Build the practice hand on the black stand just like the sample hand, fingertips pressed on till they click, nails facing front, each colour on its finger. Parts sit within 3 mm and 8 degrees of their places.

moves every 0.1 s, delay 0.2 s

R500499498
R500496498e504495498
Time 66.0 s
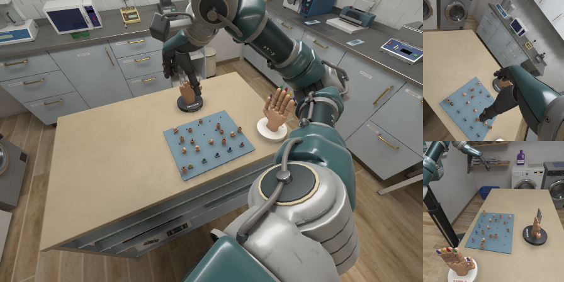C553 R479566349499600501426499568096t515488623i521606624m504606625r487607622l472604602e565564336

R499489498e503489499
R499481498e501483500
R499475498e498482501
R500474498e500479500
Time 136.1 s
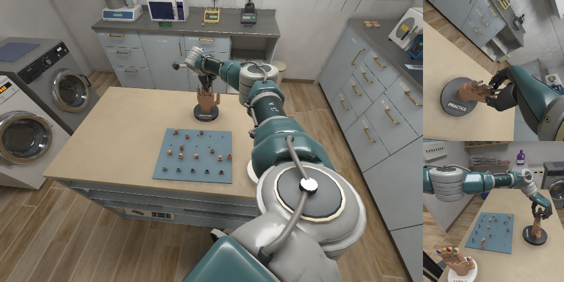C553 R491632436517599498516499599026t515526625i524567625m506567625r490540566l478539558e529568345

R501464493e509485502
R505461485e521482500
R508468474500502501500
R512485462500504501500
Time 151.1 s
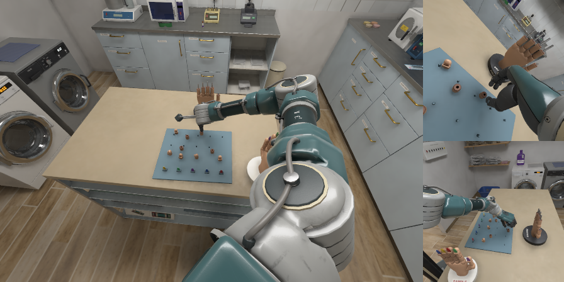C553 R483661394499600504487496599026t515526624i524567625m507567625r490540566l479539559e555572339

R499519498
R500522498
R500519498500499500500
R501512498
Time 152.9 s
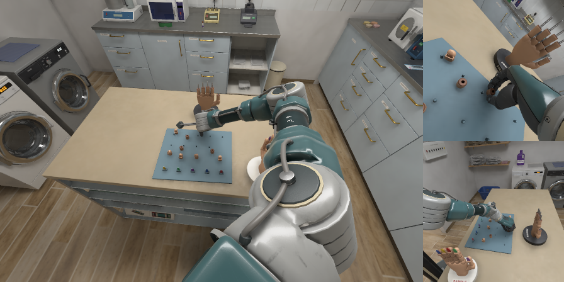C553 R483672394499600503486497599014t515531624i524559626m507561626r490540566l479539559e551578339

Rt501511497i499496499r500500497l501500497
R501496499i499494498m500493497r500500497
R501489499r500500497l501501498e501493502
R500477500t499510497r500500497l500500498
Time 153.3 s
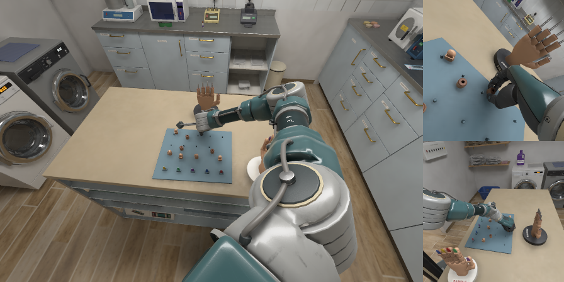C553 R483672394499600503486497599010t516535624i524561626m506560626r490540563l479539557e551578339

R499462501r500500497l500500498
R501449506t499511497l500500498
R503439514t499512496m500493497r500501497l500501498
R505437525499497500500t500513496i499494498m500492497l500501498
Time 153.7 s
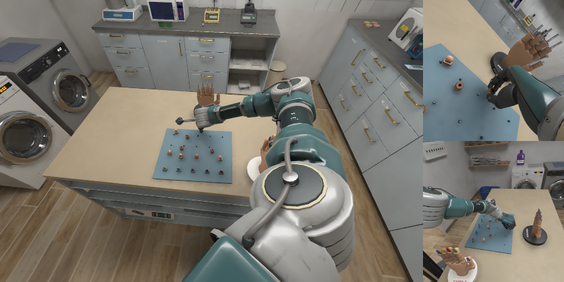C553 R483664394499600503486496599010t516534624i524560625m506560626r490540560l479539554e554573339

R507442536499494500500
R509448545500491500500r499501499l500501499
R510453551500490500500t499513496
R510456551500490500500e488489506
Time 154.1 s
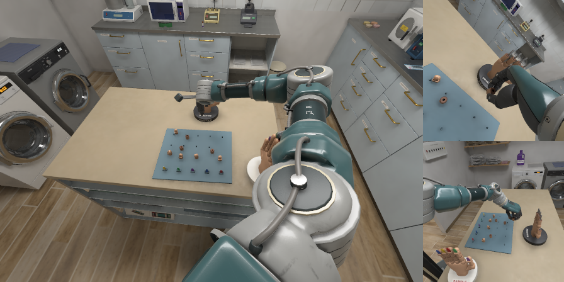C553 R485640404500600503482497598010t516535624i524560625m506559626r491541557l479541552e559565339

R509461547500490500500r500502499
R508466540501492500500
R507475532501494500500
R506484523501496500500
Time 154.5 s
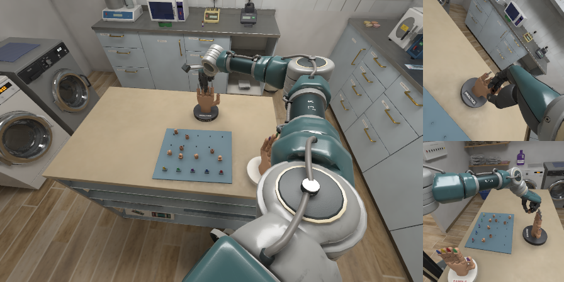C553 R488622425499600502469498595010t515535624i524560625m506560626r490542556l478541551e555560341

R504494514
R502499506
R500501501
hold
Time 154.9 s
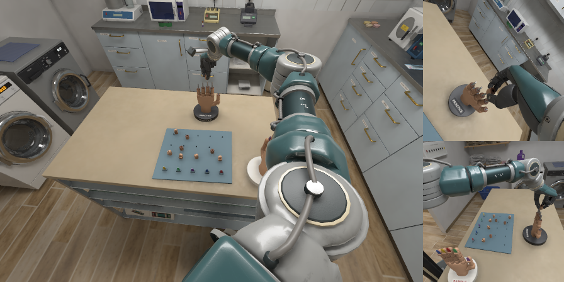C553 R491615436499600503463497593010t515535624i524560625m506560626r490543556l478541551e549560343

hold
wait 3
R501499497
hold
hold
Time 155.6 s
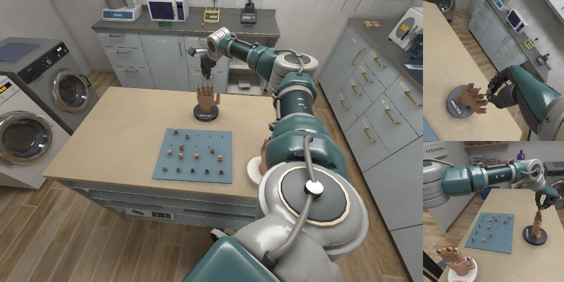C553 R491616437499600503464497593010t515535624i524560625m506560626r490543556l478541551e548560343

hold
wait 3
R500501496502500499500
R499503495503500498500
R500505495
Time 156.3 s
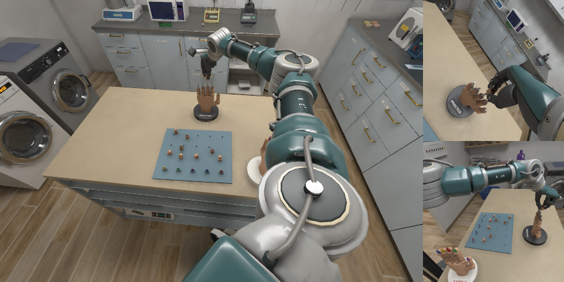C553 R491616437499600503464497593010t515535624i524560625m506560626r490543556l478541551e548560343

R500506496
R500508497
R500509497
R500513498
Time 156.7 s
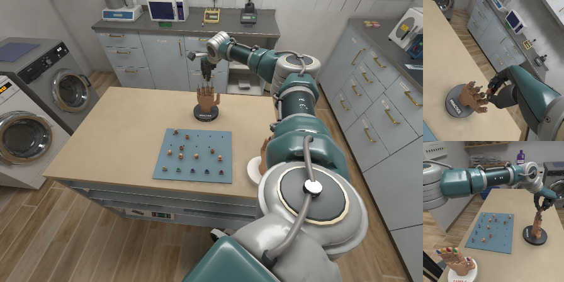C553 R491618436501600506464495593010t515535624i524560625m506560626r490543556l478541551e549561343

R500517498
R500515498501500500500t498512496i498494498m500491496
R500510497
R500504497
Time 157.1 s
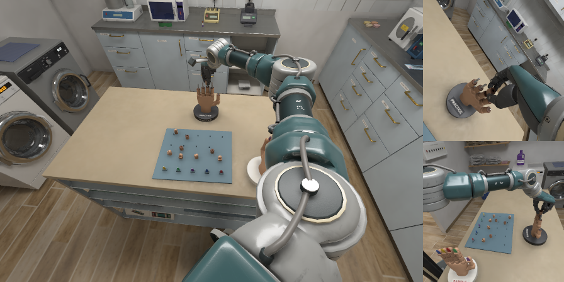C553 R491625436501600506463495593010t515535624i524560625m507560626r490543556l478541551e548563343

hold
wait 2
Rt500507498i500497499m499496498
R500498498t501500500i500499500m500499500
Rt500499500i500501500m500501500
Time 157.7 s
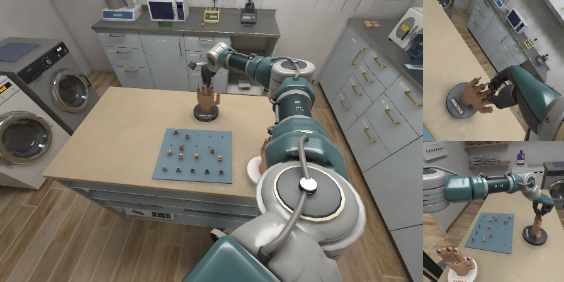C553 R491627436501600506464494593011t515534624i524560625m507560626r490543556l478541551e548564343

Rt500499500i499502500m501502500
Rt499498500i500503500m500502500
Rt499498500i500503500m500503500
Rt500494500i500506500m500506500r500498504l500499502
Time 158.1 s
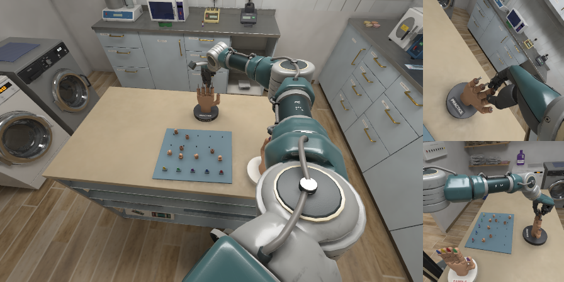C553 R491626436501600506463495593015t515532625i523562625m507562626r490543556l478541551e548564343

Rt500495500i500504500m500505499r500499503l500498505
Rr500498507
R500496497
R500490497r500500504l501500502
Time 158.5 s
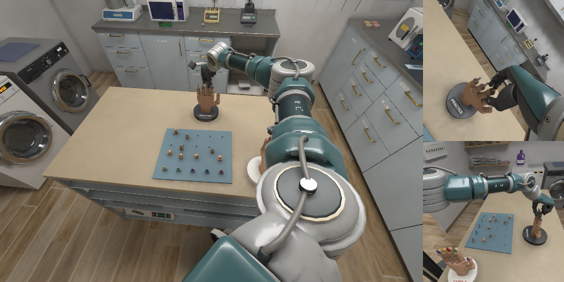C553 R491626436501600506463494593026t515527625i524567625m507567625r490542559l478540555e548564343

R500482495r500500502
R501474489500501500500r500500502l500500502
R501474479500503500500l500500502
R502484466500506500500
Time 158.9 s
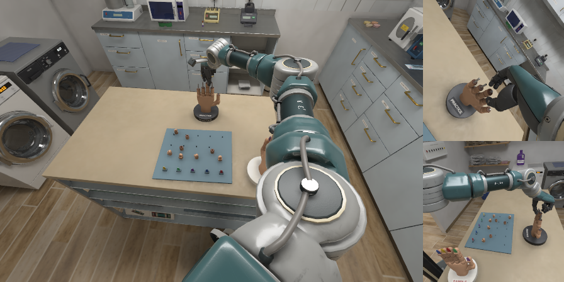C553 R491622435501600506464494593026t514526625i524567625m507568625r490541564l479539557e549563343

R503497459499507500500
R503508460499507500500
R502514463499509500500
R502520463499513500500
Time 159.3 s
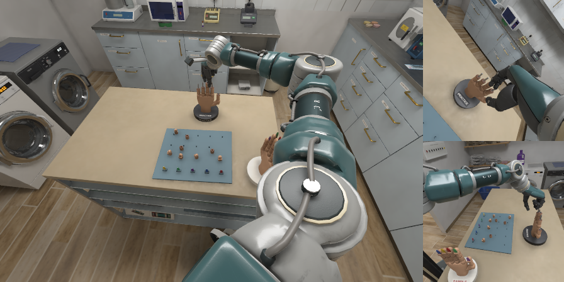C553 R492617423501600506471494596026t514526625i524567625m507568625r490541566l478539559e559559340

R503524459499517500500
R504530452499520501500e506501497
R504535446500523501500
R504537445500523501500
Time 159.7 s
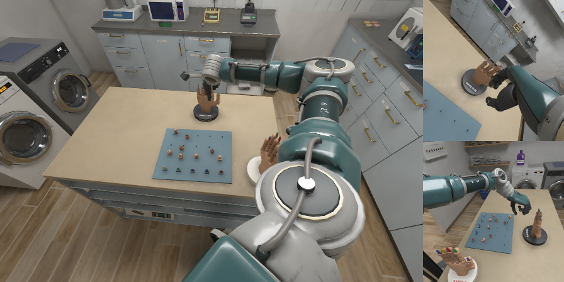C553 R493626407502600505490495599026t514526625i524567625m507568625r490541566l478539559e565560337

R504539444500522500500
R504539445499521500500
R503537448499519500500
R503534453500516501500
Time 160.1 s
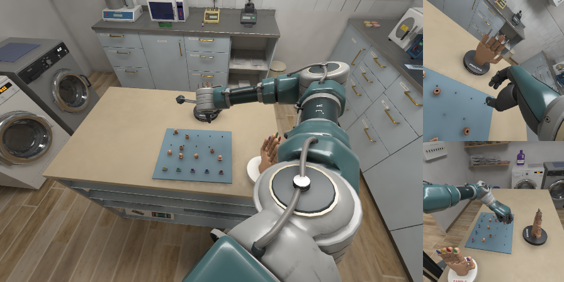C553 R495641386501600505521495598026t514526625i524567625m507568625r490541566l478539559e565562337

R503531461500512500500
R503528470500508500500
R501522480
R501516489
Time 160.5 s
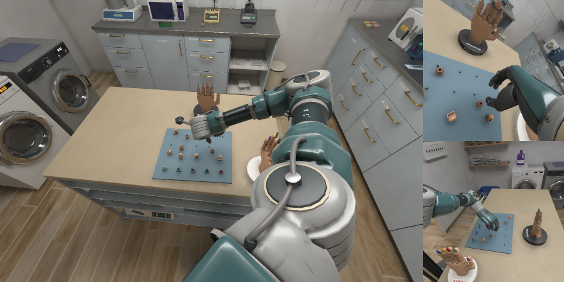C553 R497654369501600504541496591026t514526625i524567625m507568625r490541566l478539559e561568338

R501509495
R500504498
hold
hold
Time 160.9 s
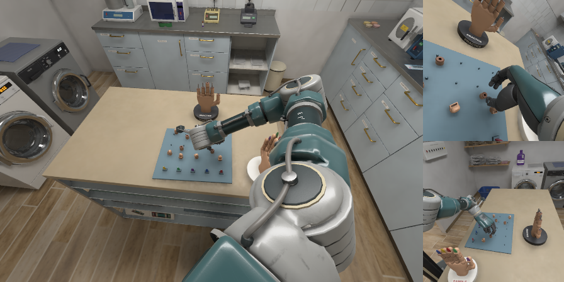C553 R497661365501600504542496591026t514526625i524567625m507568625r490541566l478539559e559572338

R500499498
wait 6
R500499499
hold
hold
R501505499
R502512499
R502520499e492505502
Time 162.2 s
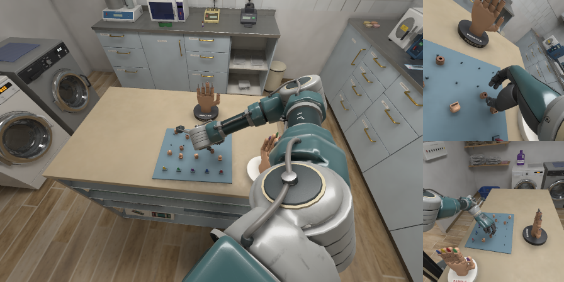C553 R497661365501600504542496591026t514526625i524567625m507568625r490541566l478539559e558572338

R501524499e490508502
R500520500500500500500
R500514498
R500505499
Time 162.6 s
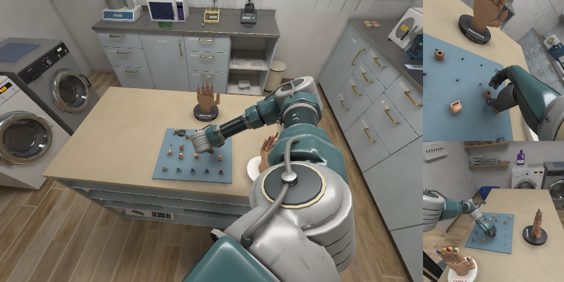C553 R497668365501600504542496591026t514526625i524567625m507568625r490541566l478539559e556574339

hold
hold
R500500498t501504500i500497500m499497500
Rt501506500i500495500m499495500
R500500499i500495500m500495500
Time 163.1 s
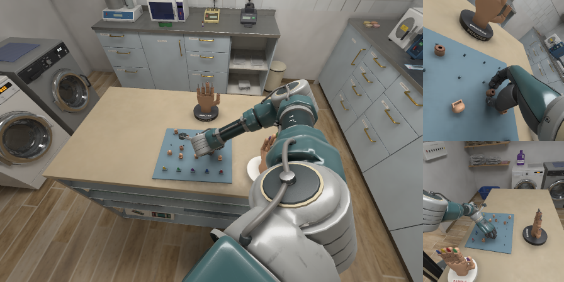C553 R498672365501600503542497591026t514526625i524567625m507568625r490541566l478539559e554576339

Rt500505500i500495500m500495500
Rt500505500i500495500m500495500
Rt500503500i500495500m500495500
Rt500503499i500499499m500499499
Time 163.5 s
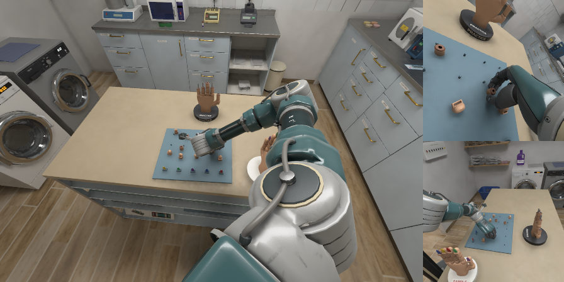C553 R498672365501600503542497591015t515532625i524561625m506562625r490541566l478539559e554576339

Rt500509497i499497498m500497498r500500499l501500499
Rt501515495i499495498m500495497r500500497l501500497
Rt501515495i499494498m500493497
Ri499493498r500500497l500500498
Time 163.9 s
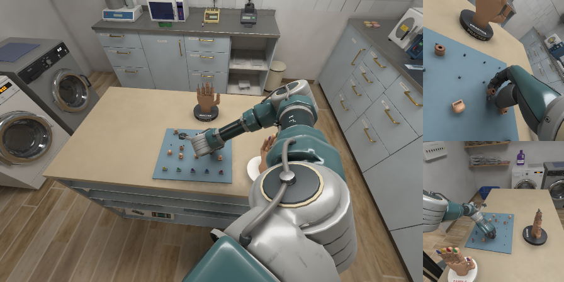C553 R498672365501600503542497591012t515533625i524559625m506561625r490541565l479539559e554576339

R500496498m499492497r500500497l500500498
R500491498l500501498
R499483503t502513496r500500497l501501498
R498475511
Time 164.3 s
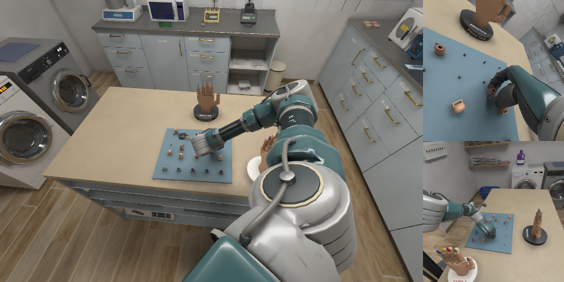C553 R498671365501600503542497591010t515535624i524559625m506561625r490541561l479540555e555576339

R496469523500496500500t502513496r500501497l500501498
R494465535499490500500
R493463545500485500500
R492461550500483500500m500494498r499501499l500501499
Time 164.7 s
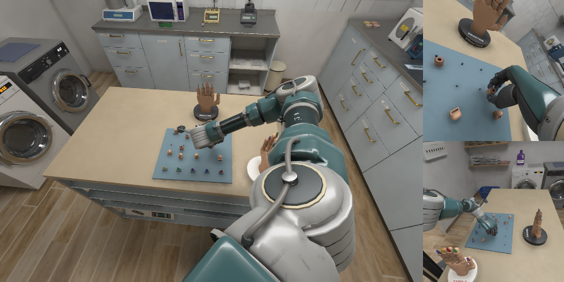C553 R497663370501600503541497591010t515535624i524559625m506559625r490541558l479541553e557572339

R491461552500481501500
R491461553500479501500
R491461553500478501500m500494497r500501499e500486502
R491461553500477500500
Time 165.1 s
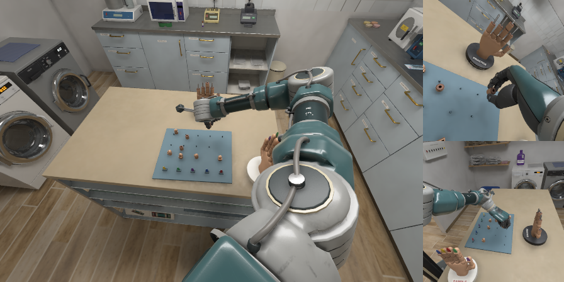C553 R493648390501600503519497598010t515535624i524559625m506560625r490542557l478542551e561566338

R491460553501478500500
R491461551501479501500
R491463548501481501500
R492467544500484501500
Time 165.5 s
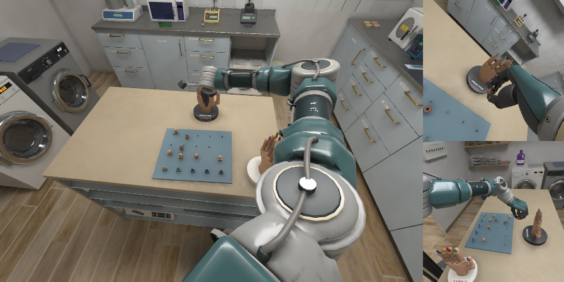C553 R489633412500600503488497599009t515535624i524559625m506560625r490543556l478542551e559561339

R493474537500488500500
R494480530501491500500
R496488520501494500500
R498495511
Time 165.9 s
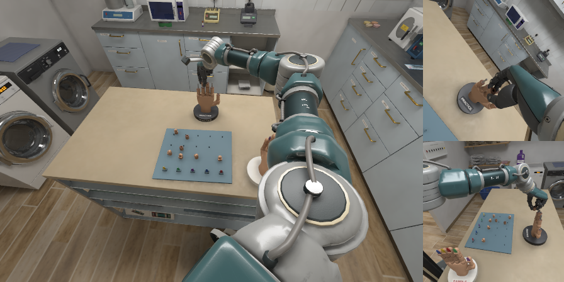C553 R486619430499600502466498594009t515535624i524559625m506560625r490543556l478542551e550560343

R500500504
hold
hold
R500499498501500500500
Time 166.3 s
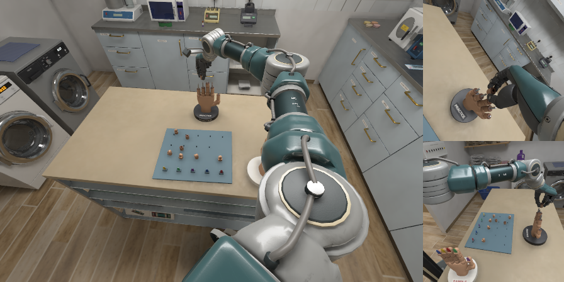C553 R485617437498600502461497592010t515535624i524559625m506560625r490543556l478542551e543561345

Rt503513495i498492497
hold
hold
hold
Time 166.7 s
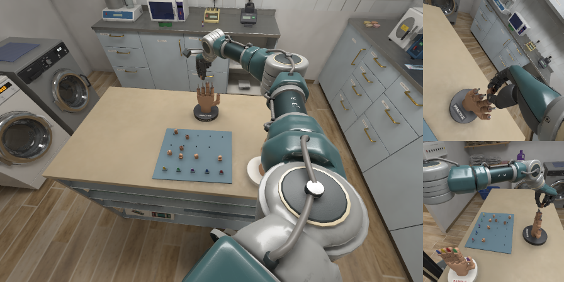C553 R485617437498600503461496592009t515535624i524559625m506559625r490543556l478542551e543561345

R500499497
R500499496
hold
hold
hold
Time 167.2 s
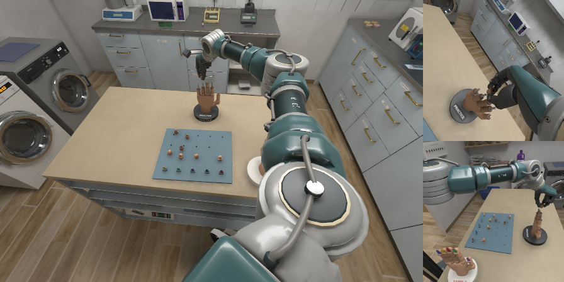C553 R485617437498600503461496592009t515535624i524559625m506559625r490543556l478542551e544561344

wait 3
R500501496501500500500
R501504494
R501506494501500501500
R501506496
R500507498501500500500
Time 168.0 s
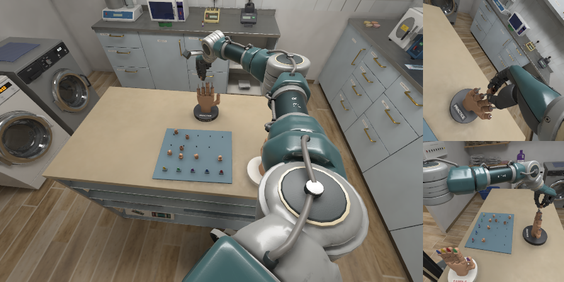C553 R485618436498600504461496592009t515535624i524559625m506559625r490543556l478542551e545561344

R500509498
R500514498
R500517498
R500515498
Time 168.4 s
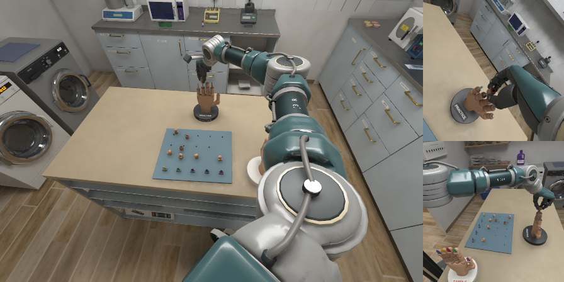C553 R485622436498600505461495592009t515535624i524559625m506559625r490543556l478542551e545563344

R500510497
hold
R500500497
hold
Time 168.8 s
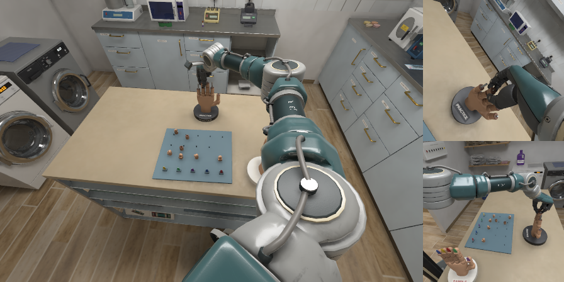C553 R485628436498600505461495592009t515535624i524559625m506559625r490543556l478542551e544565344

R500499498
hold
hold
R500498497t501507499i499496499m500497499
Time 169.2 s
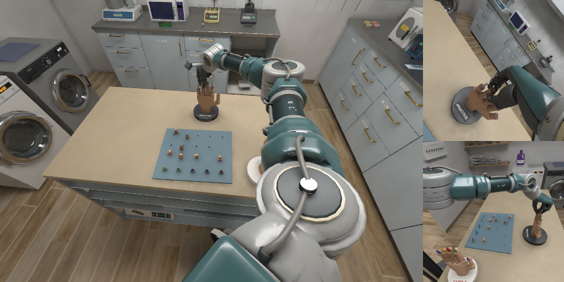C553 R485628436498600505461495592009t515535624i524559625m506559625r490543556l478542551e543565344

Rt500501500i500500501m500500501
Rt500499500i500501500m500501500
Rt500499499i500501499m500502499
R500498498t500498499i500502499m500502499
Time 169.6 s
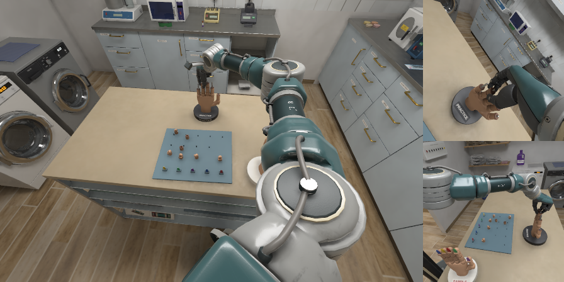C553 R485628436498600505461495592012t515533624i524560626m506560626r490543556l478542551e543565344

Rt500498500i500503500m500503500
Rt500495500i500506500m500505500r500499502l500498502
Rr500498506l500499503
Rm500503500r500500505l501498505
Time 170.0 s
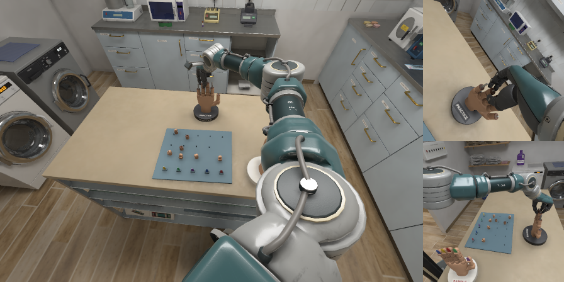C553 R485628436498600505461495592017t515531624i524563625m506563625r490543556l478542551e543565344

R500496497t500498501r500499503l500499503
R500490497r500500502l500500503
R499481494i499500500r500500502l500500502e504491499
R497473489500499500500r500500502e508487499
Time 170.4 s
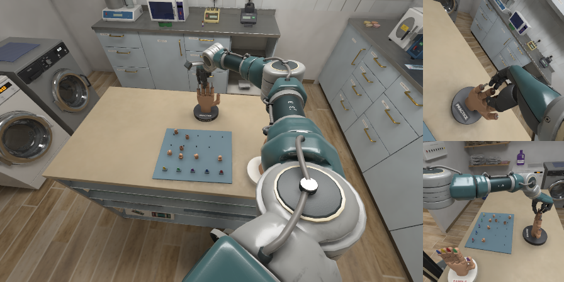C553 R485627436498600505461495592026t515526624i524567625m506567625r490541562l478540556e544564344

R493475479500497500500r500500502l500500501
R488485467500494500500l500500501
R485498461499492500500r500500502
R486507463499492500500r500499501
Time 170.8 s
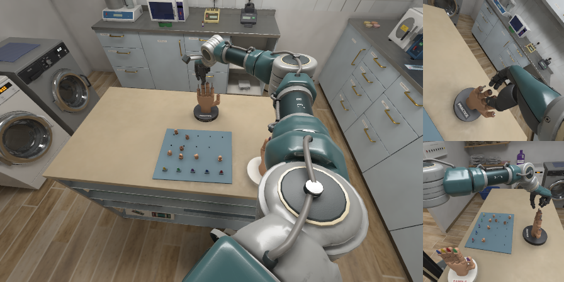C553 R483619431498600505459495591026t515526625i523567625m506567625r490541564l478540558e548561343

R487514465499491500500r500499501
R487518465499487500500l501499501
R485523461499482500500
R483529455499478500500
